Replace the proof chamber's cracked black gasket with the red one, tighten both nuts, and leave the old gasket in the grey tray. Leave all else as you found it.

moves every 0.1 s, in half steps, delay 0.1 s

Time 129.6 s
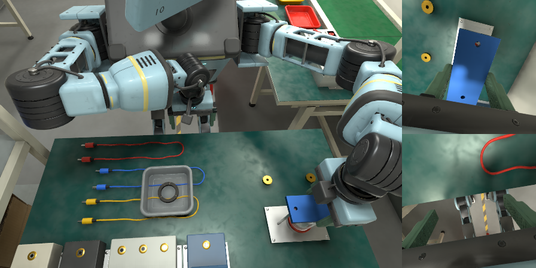C556 R496652359500600501401500489110e427585326 L565627286500600500507500400055e594588356

hold
hold
hold
L498502499
L498506499500498500500
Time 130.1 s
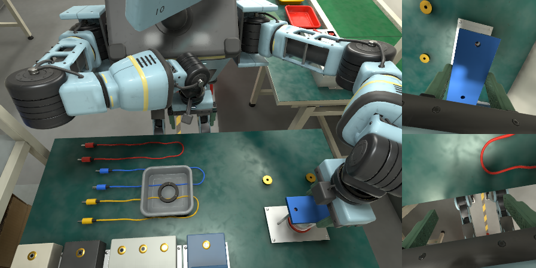C556 R497652359500600501401500489110e427585326 L566628286500600500507500400055e594588356

L498508499
L500510500
L500510500
L500510500
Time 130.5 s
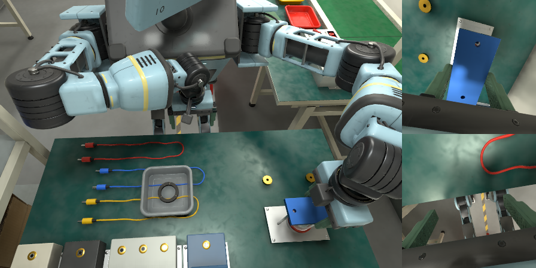C556 R497652359500600501401500489110e427585326 L565630286500600500508500400055e594589356

L500508500
L500508500
L500510500
L500510500
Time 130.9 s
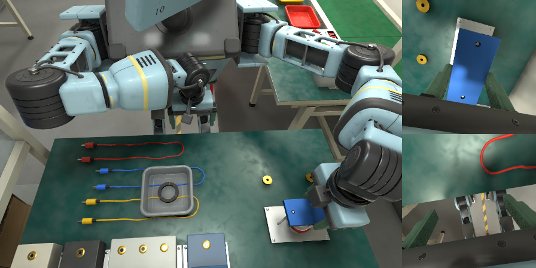C556 R497652359500600501401500489110e427585326 L566632286500600500508500400055e595590356

L500510500
L499510502
L499510502
L500510500
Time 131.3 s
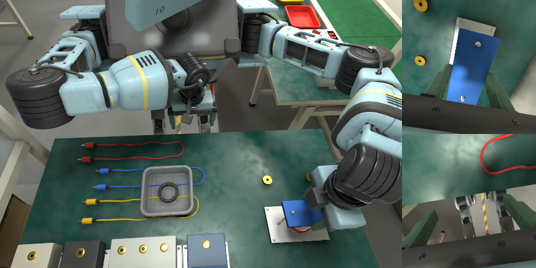C556 R497652359500600501401500489110e427585326 L565634286500600500508500400055e595591356

L500498500
hold
hold
hold
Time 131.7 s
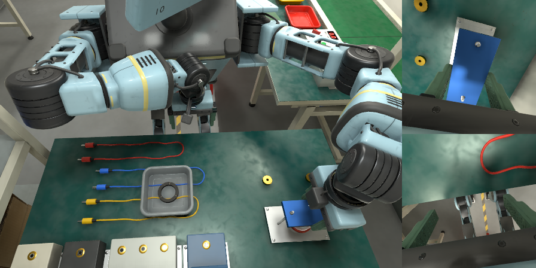C556 R497652359500600501401500489110e427585326 L565634286500600500508500400055e595591356

hold
hold
L500500500
L500502500
L502502501
L504502502
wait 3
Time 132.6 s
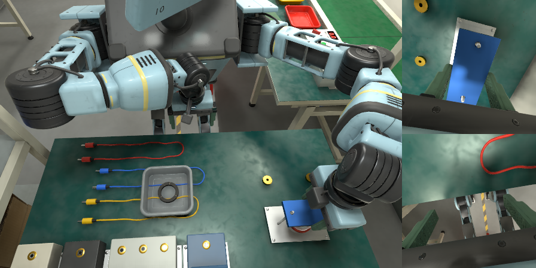C556 R496652359500600501401500489110e427585326 L566634286500600500508500400055e596591356

L502502501500500500519
hold
hold
hold
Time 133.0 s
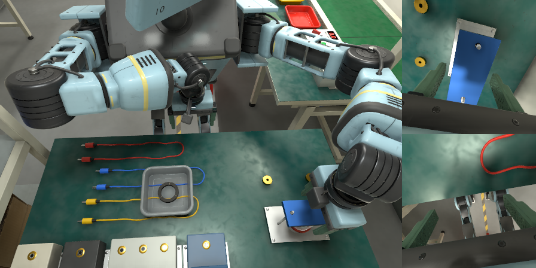C556 R497652359500600501401500489110e427585326 L566635286500600500508500400074e596592356

L498490499
L500470500
L508460515500500500494
L524464542
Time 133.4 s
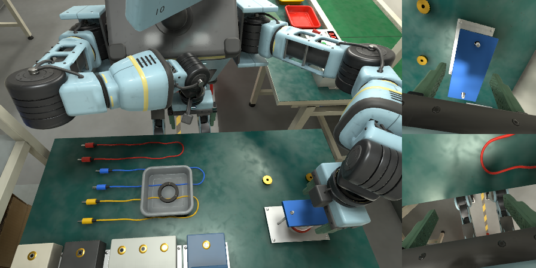C556 R496652359500600501401500489110e427585326 L566631286500600500508500400074e595590356

L540476565500500500492
L548494580e566500567
L549514583502500501494
L546528581
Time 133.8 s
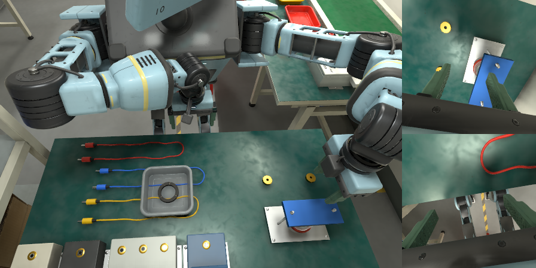C556 R497652359500600501401500489110e427585326 L574627301500600499508499400055e606589366

L538550569503500499492
L531572552
L520582536500502500495
L516572527e520524532
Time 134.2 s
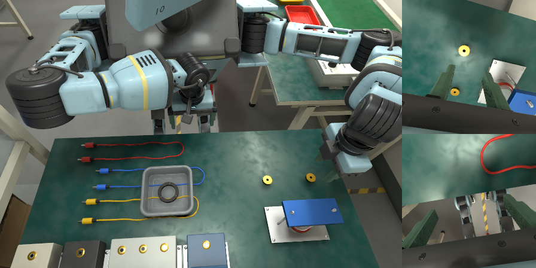C556 R497652359500600501401500489110e427585326 L582640315500600500508500400042e617596380

L509548518
L504520506
hold
L500500500
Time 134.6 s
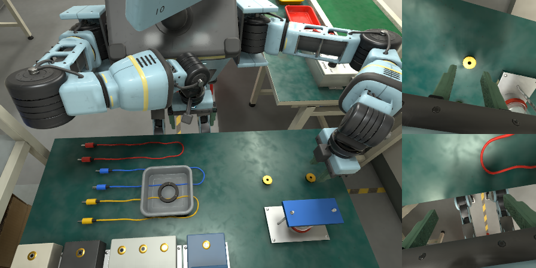C556 R497652359500600501401500489110e427585326 L583648318500600500507500400042e620600385

hold
L500510500
L500530500
L500544500
L502544501
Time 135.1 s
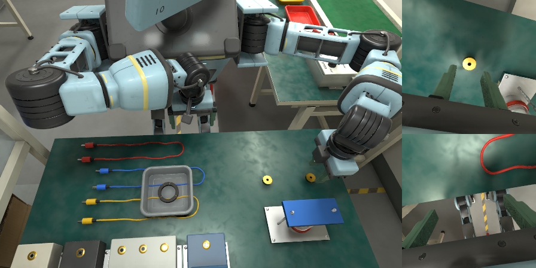C556 R496652359500600501401500489110e427585326 L583651318500600500507500400042e620601385

L503536499
L500532500
L500522500
L500510500
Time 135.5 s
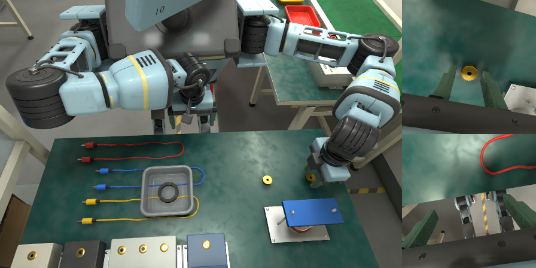C556 R497652359500600501401500489110e427585326 L584659318500600500507500400042e621604385

hold
hold
L500500500502500501460
L500500500502500501460
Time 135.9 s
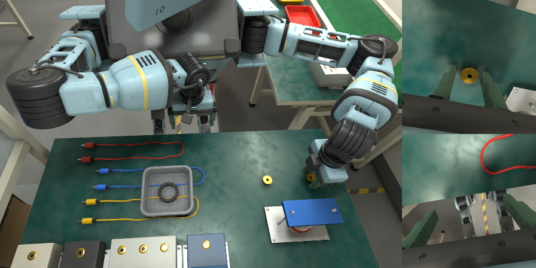C556 R497652359500600501401500489110e427585326 L584661318500600500507500400041e621604385

L500500500500498500466
hold
hold
hold
L500490500500478500500
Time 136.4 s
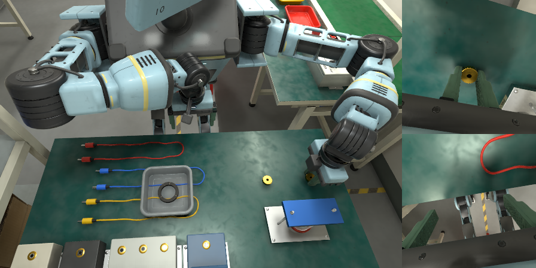C556 R497652359500600501401500489110e427585326 L584661318500600500508500400024e621604385

L500482500500454500500
L500476500500444500500e500488500
L501474498500446500500e499486497
L499464493500458500500e494486493
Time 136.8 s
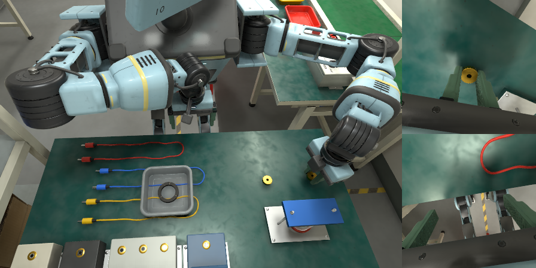C556 R497652359500600501401500489110e427584326 L584658318500600500535500406024e621603385

L497456488500468500500e491482487
L497454483502444501500e490480484
L496456480502414501500e487480481
L495456478500398500500e485476480
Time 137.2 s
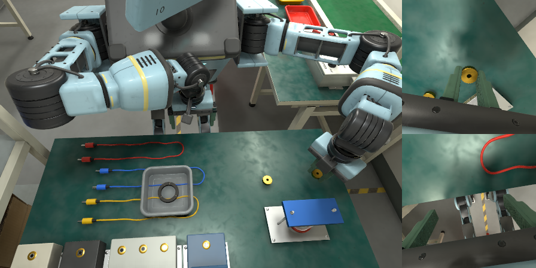C556 R496652359500600501401500489110e427584326 L583649315500600500565500424024e619600383

L494456475501396498500e483474479
L496452471500396500500
L494454471500396500500
L495458469500394500500
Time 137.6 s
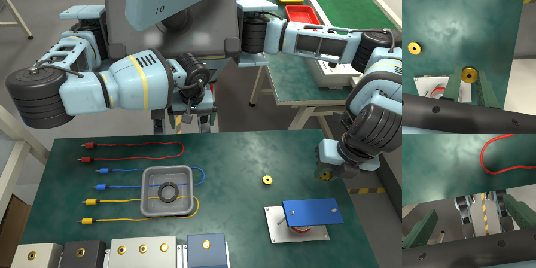C556 R496652359500600501401500489110e427584326 L582639310500600500600500491024e616594378

L494460466500394500500e473470472
L493464463500396500500
L490468460500396500500
L490474455500394500500
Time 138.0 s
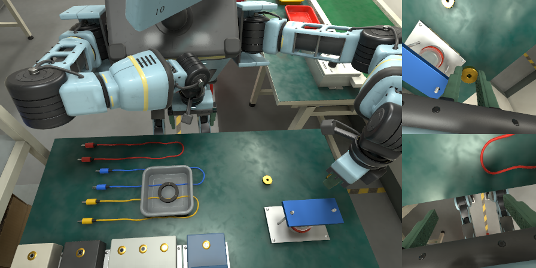C556 R496652359500600501401500489110e427585326 L581630303500600500577500564024e610589372

L492478452500396500500e462478464
L493484455500396500500e462476469
L492490461500398500500
L492502465500408500500
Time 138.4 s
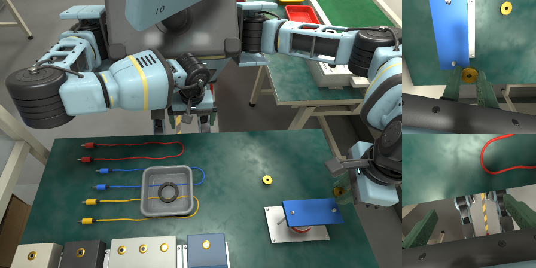C556 R497652359500600501401500489110e427584326 L580625293500600501508499600024e602585364

L494514471500418500500
L497520483500424500500
L500518496500434500500e498496499
L502508501500460500500e501496503
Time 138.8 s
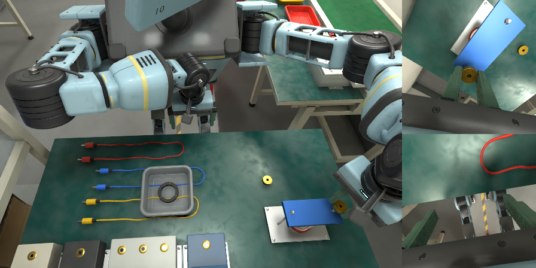C556 R496652359500600501401500489110e427584326 L578627287500600501447499585024e598585360

Le501498503
hold
L500500500
hold
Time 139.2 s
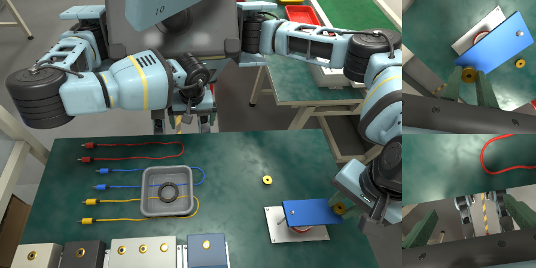C556 R497652359500600501401500489110e427585326 L579629287500600500433500574024e598584360

L499502502
L499504502
L502508501
L502508501
L500508500
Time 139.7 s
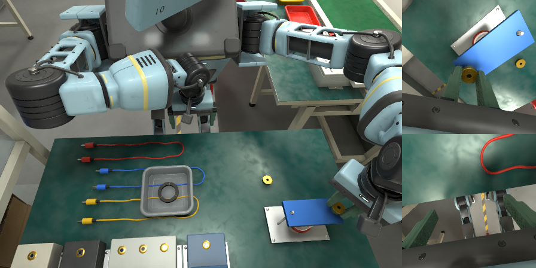C556 R496652359500600501401500489110e427585326 L579630287500600500433500574024e598585360

L500508500
L500508500
L500508500
L500510500
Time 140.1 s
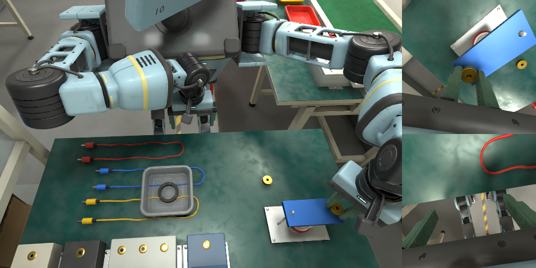C556 R496652359500600501401500489110e427585326 L578631287500600500433500574024e599585360

L500500500
hold
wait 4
L502502501500548500500
L502502501498598499500
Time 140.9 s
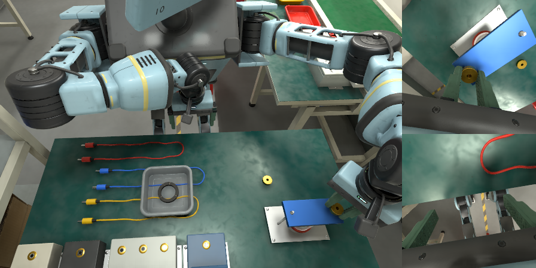C556 R496652359500600501401500489110e427585326 L578631287500600500436500577024e598586360

L500502500500618500500e502508501
L499502502500620500500
L499502502498620499500e503506499
L499502502500620500500
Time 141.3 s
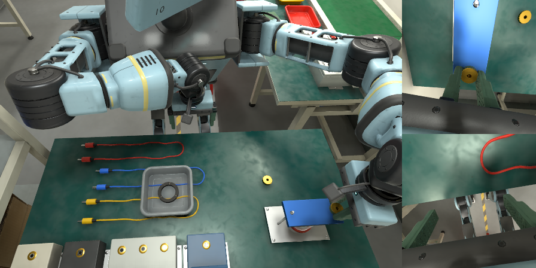C556 R497652359500600501401500489110e427585326 L578631287500600500518500598024e599587360

L498502504500620500500e504508502
L500502504499620502500
L500502504500620500500e504506502
L500502504500620500500
